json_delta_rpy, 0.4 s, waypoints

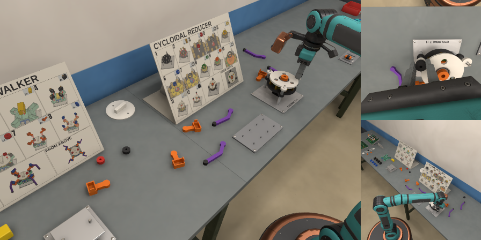R 608 -132 105, -1 0 -100, -53 85 1, 24. Base. Camera -38 772 741, 63 -36 -69, -43 -90 7

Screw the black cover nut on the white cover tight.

{"arm": {"position": {"x": -0.4, "y": -0.9, "z": 0.8}, "rotation": {"roll": -0.4, "pitch": -0.6, "yaw": -59.1}, "grip": 0.00}, "base": {"forward": -0.1, "left": 0.1, "turn_left": 0.0}}
